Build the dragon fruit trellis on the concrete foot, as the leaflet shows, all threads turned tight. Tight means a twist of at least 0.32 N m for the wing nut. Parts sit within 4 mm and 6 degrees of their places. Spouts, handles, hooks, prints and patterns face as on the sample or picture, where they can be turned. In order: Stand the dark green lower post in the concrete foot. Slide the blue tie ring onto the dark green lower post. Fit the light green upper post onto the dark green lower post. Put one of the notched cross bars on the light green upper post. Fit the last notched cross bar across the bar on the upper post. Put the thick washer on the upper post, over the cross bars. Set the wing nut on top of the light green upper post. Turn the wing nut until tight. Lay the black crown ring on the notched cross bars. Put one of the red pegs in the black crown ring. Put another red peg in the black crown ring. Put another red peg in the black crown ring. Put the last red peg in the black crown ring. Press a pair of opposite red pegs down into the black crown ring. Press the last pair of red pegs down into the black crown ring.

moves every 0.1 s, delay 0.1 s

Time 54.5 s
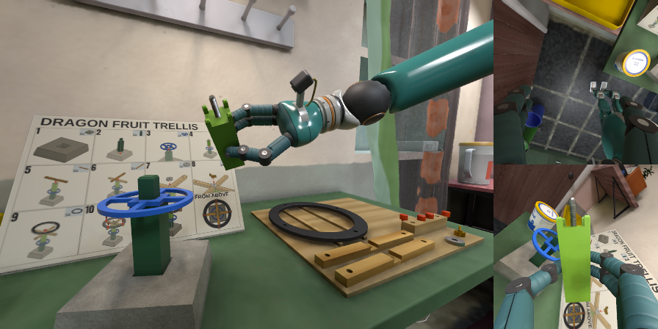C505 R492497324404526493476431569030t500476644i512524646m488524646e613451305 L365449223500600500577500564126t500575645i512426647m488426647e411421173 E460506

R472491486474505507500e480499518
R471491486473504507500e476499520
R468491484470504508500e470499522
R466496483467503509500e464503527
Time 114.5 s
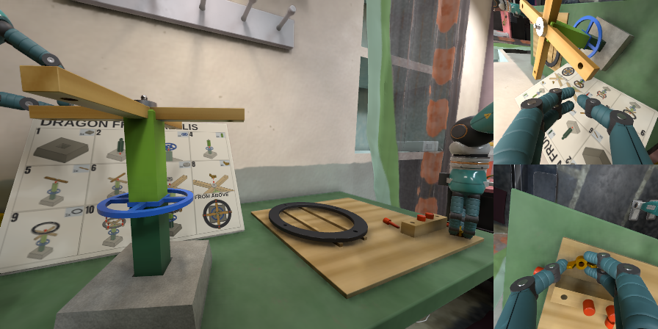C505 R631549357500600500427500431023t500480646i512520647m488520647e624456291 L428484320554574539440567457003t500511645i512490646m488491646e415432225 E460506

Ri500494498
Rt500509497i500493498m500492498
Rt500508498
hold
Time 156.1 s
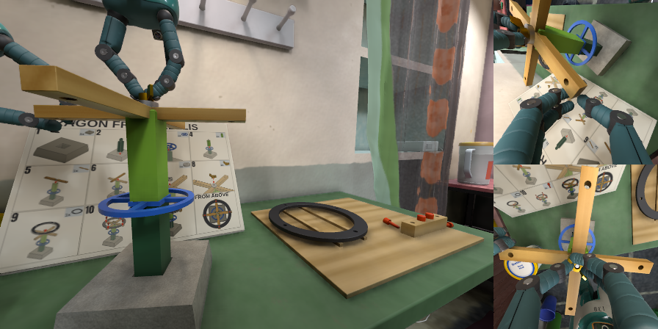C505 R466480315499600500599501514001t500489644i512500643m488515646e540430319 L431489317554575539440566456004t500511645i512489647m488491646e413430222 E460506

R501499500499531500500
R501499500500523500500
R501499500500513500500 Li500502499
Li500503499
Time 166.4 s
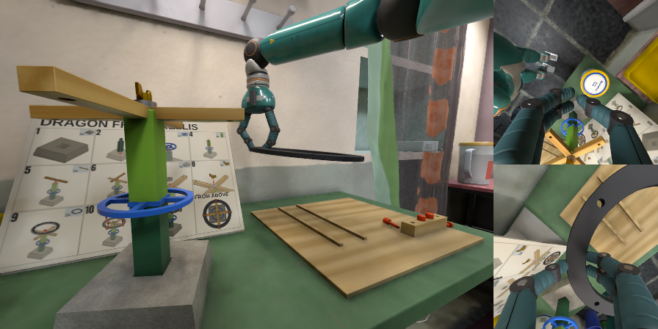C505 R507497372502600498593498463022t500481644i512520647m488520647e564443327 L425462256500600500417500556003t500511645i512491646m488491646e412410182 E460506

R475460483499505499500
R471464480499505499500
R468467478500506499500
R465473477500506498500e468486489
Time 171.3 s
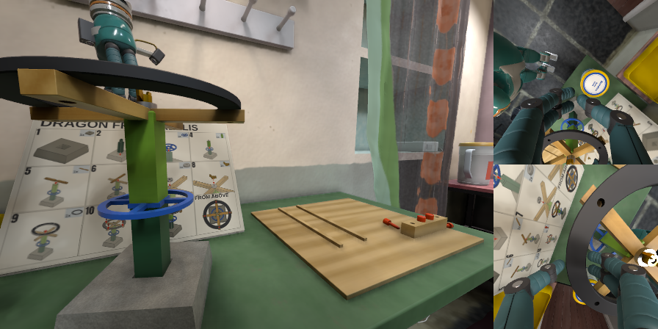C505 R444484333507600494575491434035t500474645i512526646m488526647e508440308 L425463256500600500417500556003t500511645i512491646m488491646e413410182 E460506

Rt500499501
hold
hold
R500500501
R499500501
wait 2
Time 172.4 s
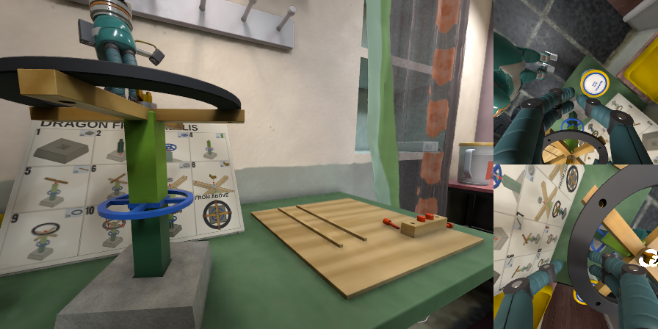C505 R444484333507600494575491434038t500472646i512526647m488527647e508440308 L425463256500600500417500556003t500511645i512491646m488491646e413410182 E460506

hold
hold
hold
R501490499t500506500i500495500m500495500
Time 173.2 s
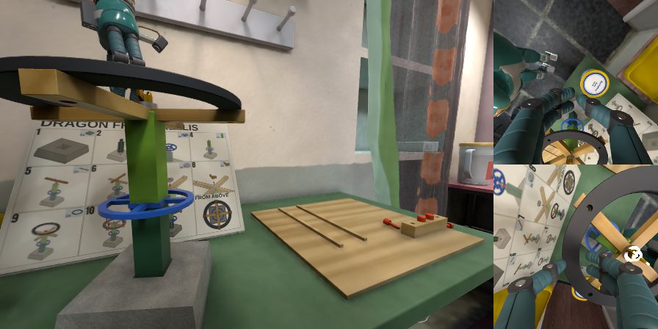C505 R448478332506600494573491432028t500477646i512522647m488523647e512436309 L425463256500600500417500556003t500511645i512491646m488491646e413410182 E460506

R550496509499506503500t500501500i500499500m500498500
R552499510499506503500t500497501
R551501509499506502500t500495501
R551502509499506502500
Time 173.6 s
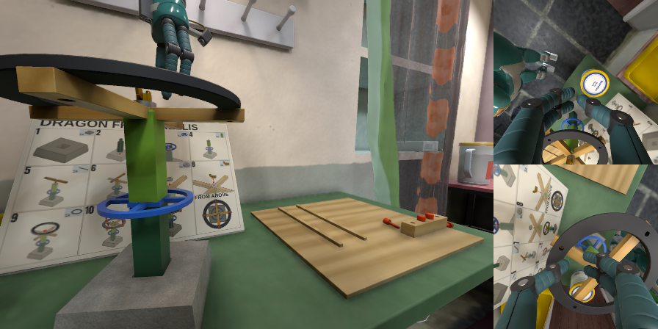C505 R469474336501600493567494426021t500481645i512519646m488520646e538430318 L425463256500600500417500556003t500511645i512491646m488491646e412410182 E460506

R551504509499506502500i500501500
R552507510498506502500
R552509510498506502500e552507499
R551511510499506502500e552509494
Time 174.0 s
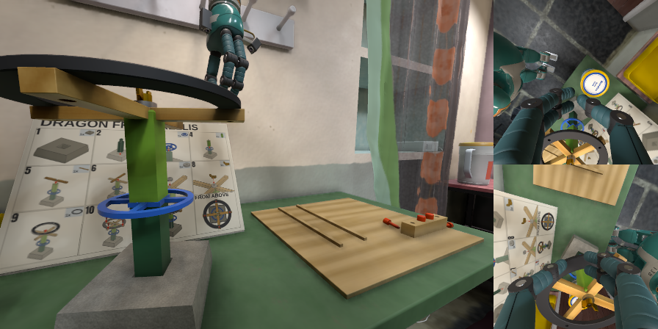C505 R491476340496600491560495420025t500478645i512520647m488520646e563432321 L425463256500600500417500556003t500511645i512491646m488491646e412410182 E460506

R550513509499506502500e549511492
R549516509498506502500
R548518509498506502500
R548520509498506502500
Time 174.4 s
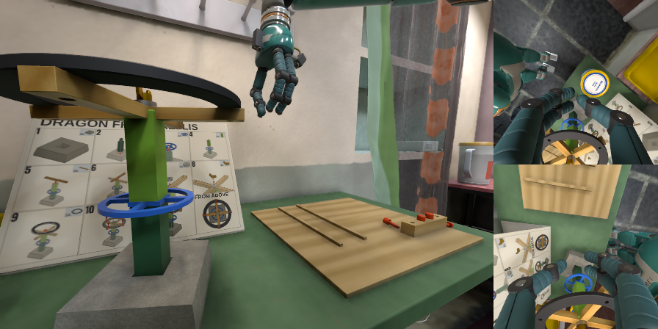C505 R513481344491599490552496415025t500478645i512520647m488520646e585437318 L425462256500600500417500556003t500511645i512491646m488491646e412410182 E460506

R548522509499506502500
R547523509499506502500
R546524509498506502500
R546524509498506502500
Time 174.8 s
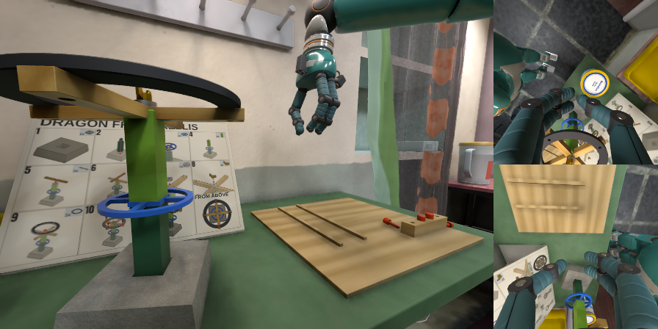C505 R534491347487598489544496410025t500478645i512520647m488520646e603445311 L425462256500600500417500556003t500511645i512491646m488491646e412410182 E460506

R545524508498506502500
R546525508498506502500
R546525508499506502500
R545525508499506502500
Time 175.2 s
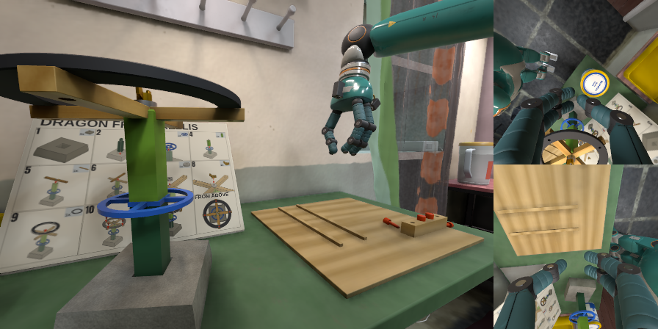C505 R555502351482597487536494407025t500478645i512520647m488520646e614450303 L425462256500600500417500556003t500511645i512491646m488491646e412410182 E460506

R546525509498506502500e514509485
R546525509498506502500e511509488
R545524509498506502500
R546524508498506502500
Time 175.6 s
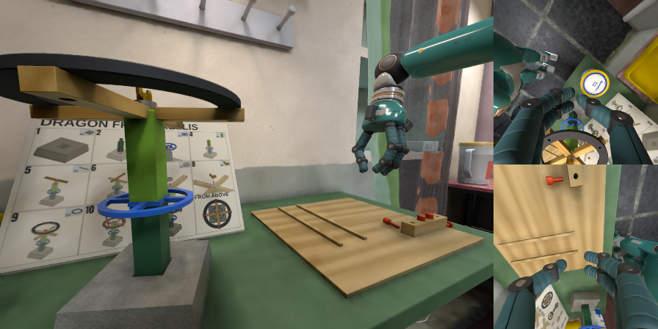C505 R575512355477596486527493404025t500478645i512520647m488520646e621454296 L425462256500600500417500556003t500511645i512491646m488491646e412410182 E460506

R545524508498506502500
R546525508498506502500
R544525509499505502500
R540526508498505501500
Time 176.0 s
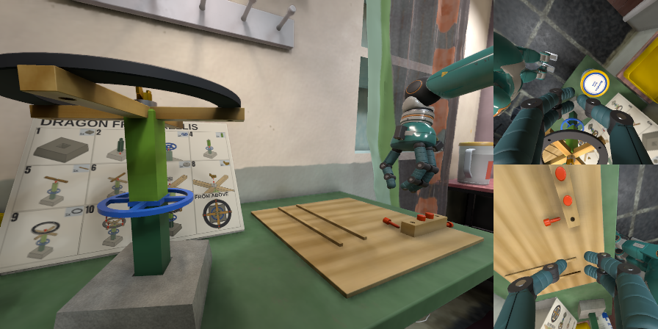C505 R595523358472595485519490402025t500478645i512520647m488520646e622455294 L425462256500600500417500556003t500511645i512491646m488491646e412410182 E460506

R534527507498505501500
R521524505
R509519502500502500500
R502511501
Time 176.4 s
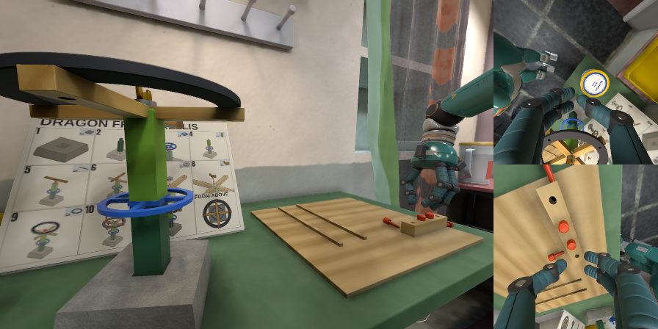C505 R610535361469594484513487402025t500478645i512520647m488520646e618454300 L425462256500600500417500556003t500511645i512491646m488491646e412410182 E460506

hold
hold
hold
R501504500501499499500
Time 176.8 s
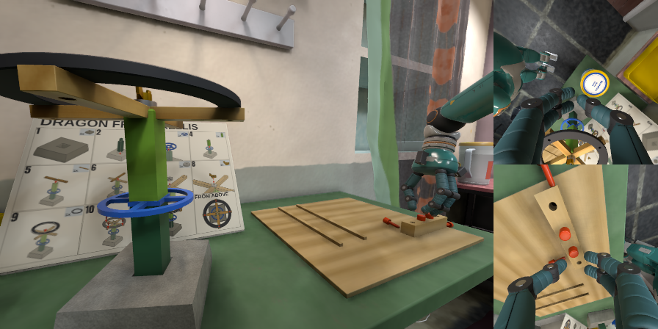C505 R610537361469594484511487401025t500478645i512520647m488520646e617454302 L425462256500600500417500556003t500511645i512491646m488491646e412410182 E460506

R501508499501498499500
R501510499
R501509500
R501505501
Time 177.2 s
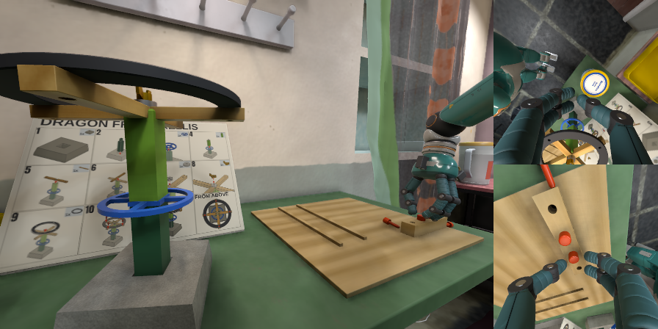C505 R611541360470594484513488402025t500478645i512520647m488520646e616454303 L425462256500600500417500556003t500511645i512491646m488491646e412410182 E460506

R500502500
hold
hold
Rt500504500i500496500m500496500
Ri500495500m500495500
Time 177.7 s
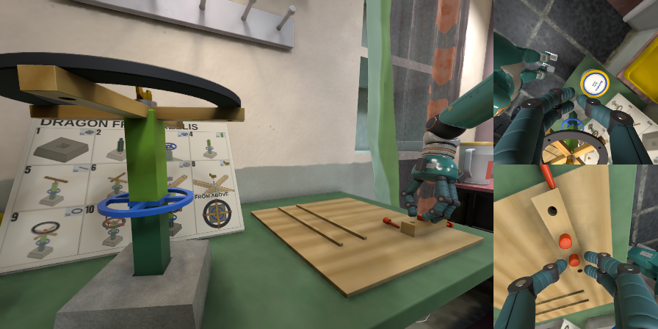C505 R611542360470594484513488402025t500478645i512520647m488520646e615455303 L425462256500600500417500556003t500511645i512491646m488491646e412410182 E460506

Rt500504500i500495500
Rt500504500i500495500m500495500
Rt500504500i500495500m500495500
Rt500504500i500495500m500495500
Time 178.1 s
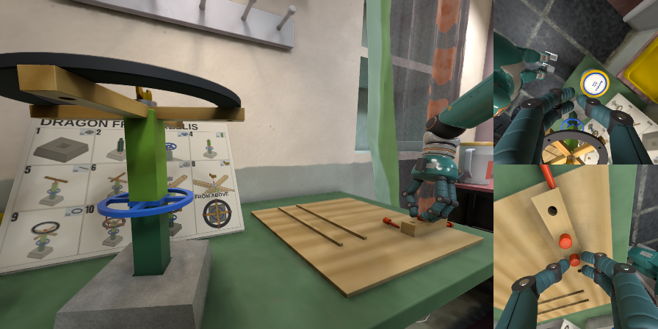C505 R611542360470594484513488402015t500483645i512515647m488515646e615455303 L425462256500600500417500556003t500511645i512491646m488491646e412410182 E460506

Rt500499500i500495500m500495500
Rt500499500i500499500m500495500
Rm500495500
Ri500501499m500495500
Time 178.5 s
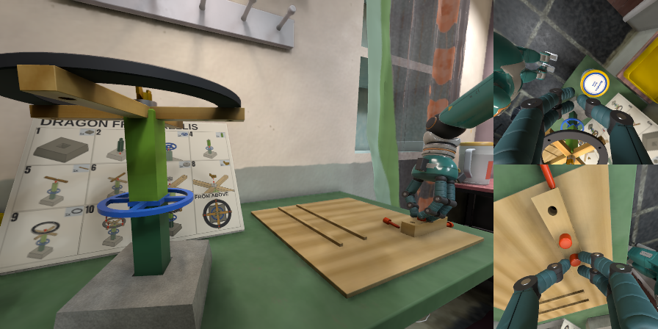C505 R611542360470594484513488402010t500483646i512512647m488509647e615455303 L425462256500600500417500556003t500511645i512491646m488491646e412410182 E460506

Rt500504499i500496499m500499499
Rt500507498i500493498m500498498
hold
Rt500507498i500493498m500498499
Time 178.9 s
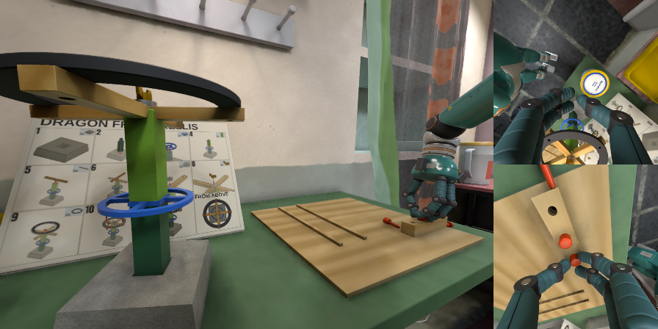C505 R611542360470594484513488402007t500485645i512512647m488505646e615455303 L425462256500600500417500556003t500511645i512491646m488491646e412410182 E460506

hold
Rt500507497
hold
R500499500i500492497
R500493500
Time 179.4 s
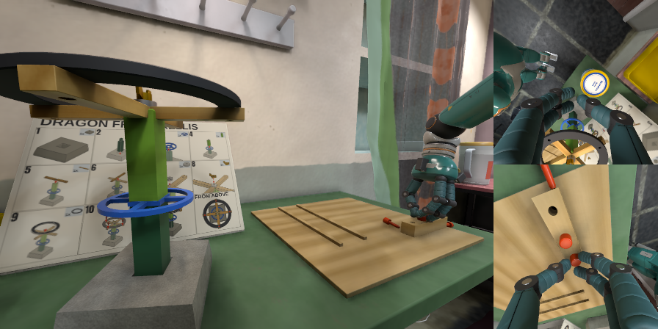C505 R611542361470594484513488402006t500485646i512512647m488504645e615455303 L425462256500600500417500556003t500511645i512491646m488491646e412410182 E460506

R500486500
R500482499t500506498i500492497m500498499
R499479498e505494492
R490473496e508494488
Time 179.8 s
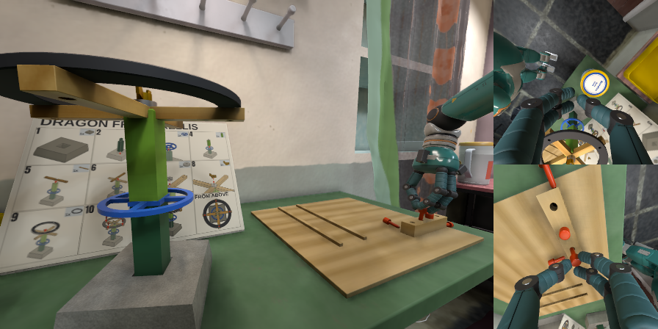C505 R611535361470594485513488402004t500486645i512511647m488503645e617454301 L425462256500600500417500556003t500511645i512491646m488491646e412410182 E460506

R478469493m500499500
R466469491
R459472488
R456473487
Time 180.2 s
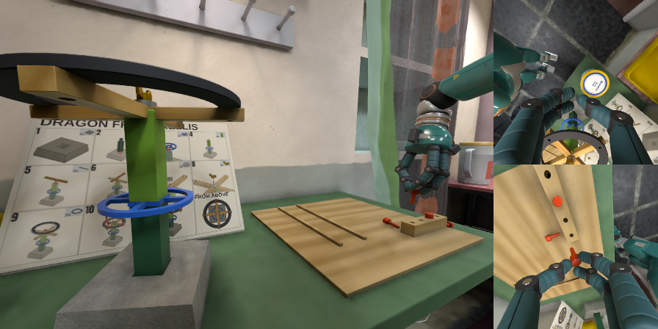C505 R599522357471594485513489401004t500486645i512511647m488503645e622452294 L425462256500600500417500556003t500511645i512491646m488491646e412410182 E460506

R456474487
R455473487t500507498i500491497
R455473487t500507497i500490496m500498499e500502501
R455473487499499502500
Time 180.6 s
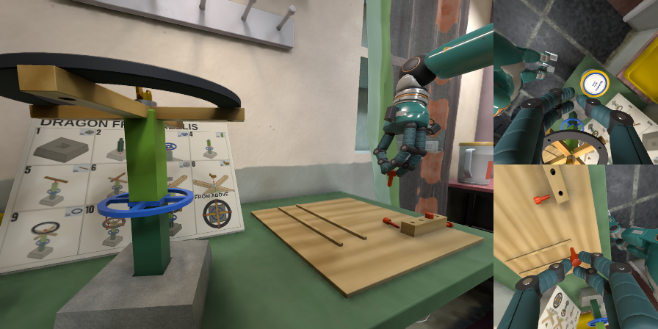C505 R580510352471595486513489401003t500487645i512512647m488503645e623450290 L425462256500600500417500556003t500511645i512491646m488491646e412410182 E460506

R455473488t500507497
R455474488
R455473487
R455473487
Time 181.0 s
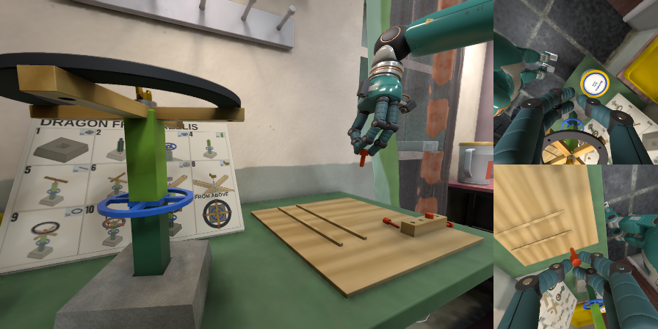C505 R560498346470594485514489402003t500487645i512512647m488502644e621450294 L425462256500600500417500556003t500511645i512491646m488491646e412410182 E460506

R455473487500500501500
R456473487
R456473487
R455473487
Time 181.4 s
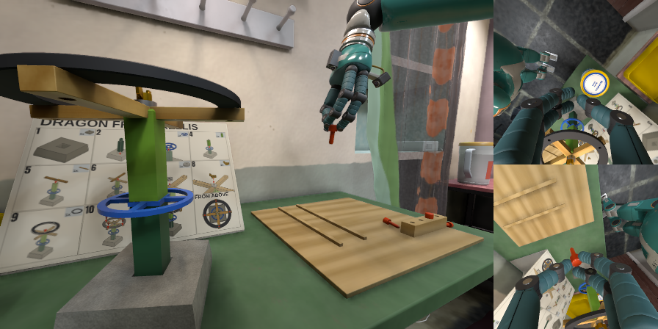C505 R540486340469594485514489402003t500487645i512512647m488502644e615448301 L425462256500600500417500556003t500511645i512491646m488491646e412410182 E460506

R456474487
R455474487
R454476487e467488520
R453478487
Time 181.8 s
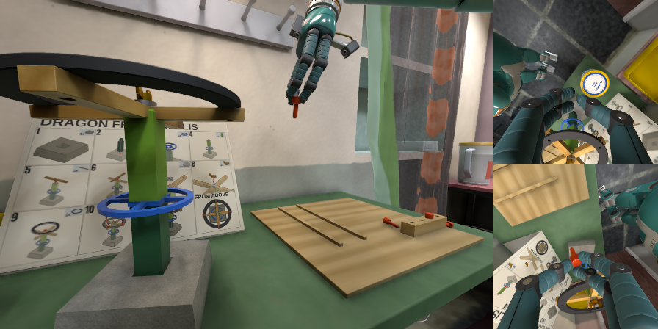C505 R520475335469594485514489402003t500487645i512512647m488502644e603445311 L425462256500600500417500556003t500511645i512491646m488491646e412410182 E460506

R452480487501500501500
R451484486
R450486486
R449489486
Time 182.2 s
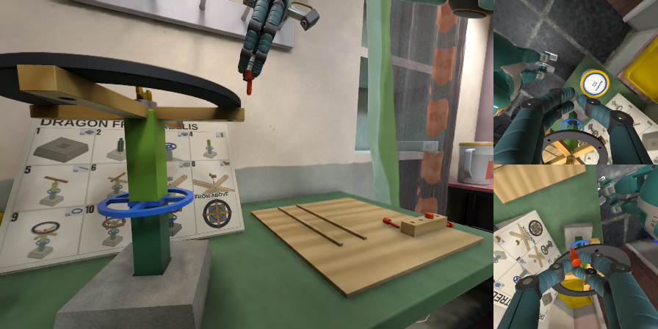C505 R498466329469594486514490401003t500487645i512512647m488502644e586440319 L425462256500600500417500556003t500511645i512491646m488491646e412410182 E460506

R449492485e457486506
R449495485
R449498486
R449502486i500488495m500499500
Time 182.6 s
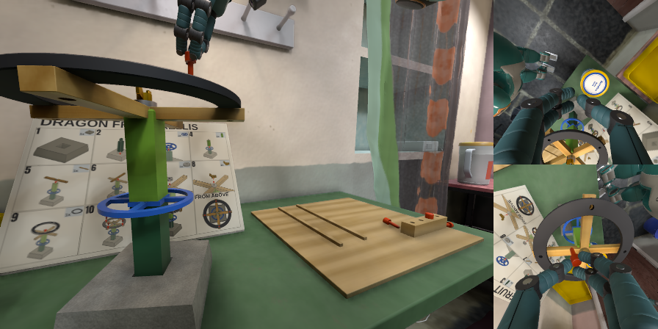C505 R476463322469594486514490401003t500487645i512512647m488502644e566434322 L425462256500600500417500556003t500511645i512491646m488491646e412410182 E460506

R449504486501499501500
R449505486
R450506485t500508497
R452508486
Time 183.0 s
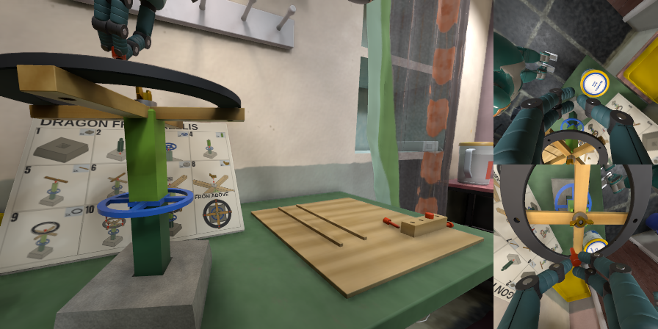C505 R453465316468594486515491402003t500487645i512511647m488502644e545432322 L425462256500600500417500556003t500511645i512491646m488491646e412410182 E460506

R457510488t500509496i500487495m500498499
R471513492
R487515497
R496509499t500509497
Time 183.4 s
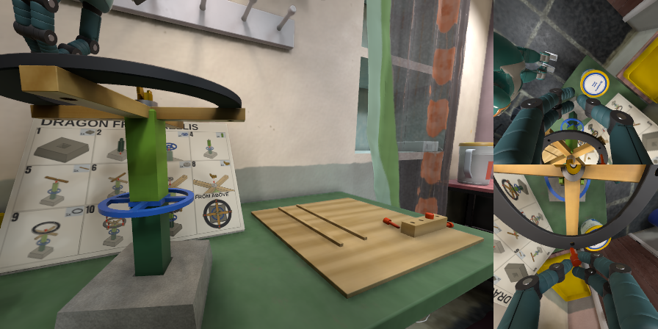C505 R437470312468594486515491402002t500487645i512511647m488502644e529434318 L425462256500600500417500556003t500511645i512491646m488491646e413410182 E460506

R500503500500500501500t500505498i500490496m500501501
hold
R500500500
Rt500506498
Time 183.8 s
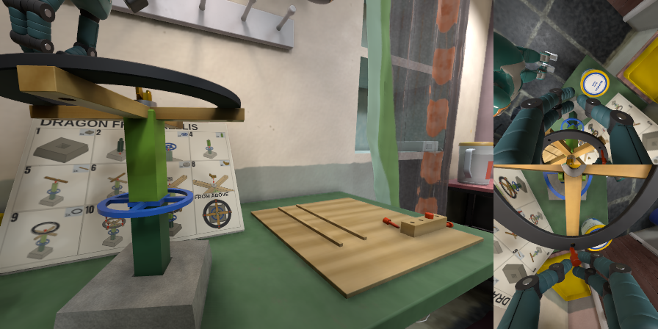C505 R437472312467594487515491402003t500487645i512511647m488502645e528435318 L425462256500600500417500556003t500511645i512491646m488491646e412410182 E460506

R500501500497500499500
R500502501494500497500
R500503502493500496500
R500502502493500497500
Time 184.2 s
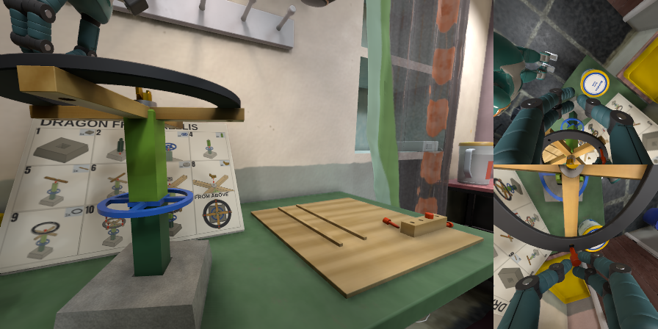C505 R437473312470594481515485402003t500487645i512511647m488502645e527436318 L425462256500600500417500556003t500511645i512491646m488491646e412410182 E460506

R500503501495500498500
R501505501
R501507501499500501500
R500507501498500502500
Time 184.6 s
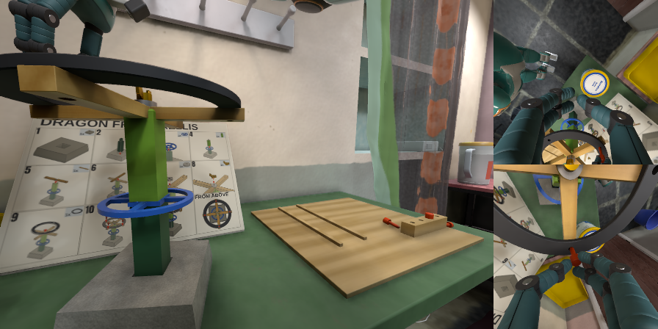C505 R437474312472593475514479403003t500487645i512511647m488502645e525438318 L425462256500600500417500556003t500511645i512491646m488491646e412410182 E460506

R500506501
R500505501
R500503500
hold
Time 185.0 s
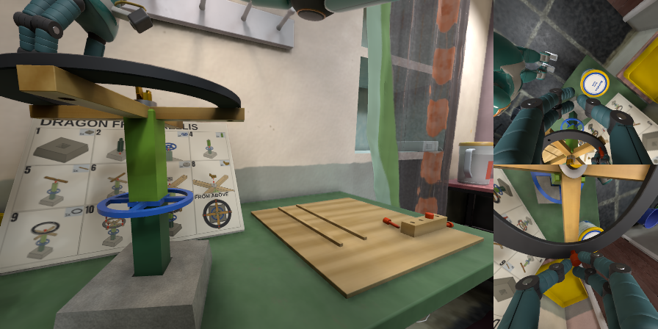C505 R437477312471592474515477404003t500487645i512511647m488502645e526440320 L425462256500600500417500556003t500511645i512491646m488491646e412410182 E460506

hold
Rt500504498i500492497
Rt500501499i500497499
Rt500499500i500501500m500501500
Rt500498500i500502500m500503500
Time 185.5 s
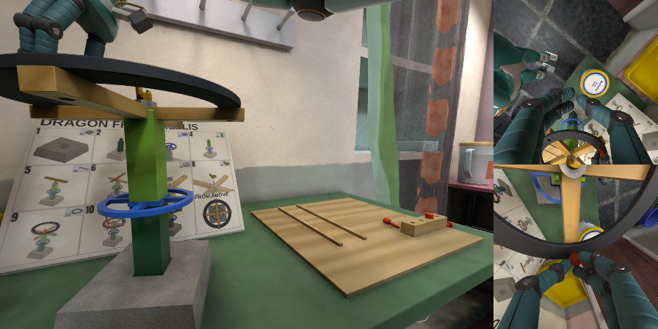C505 R437477312471592474515477404004t500486645i512511647m488502645e526440320 L425462256500600500417500556003t500511645i512491646m488491646e412410182 E460506

Rt500497500i500503500m500504500
Rt500496500i500504500m500506501
Rt500493500i500509499m500518501
Rt500496501i500508499m500520502
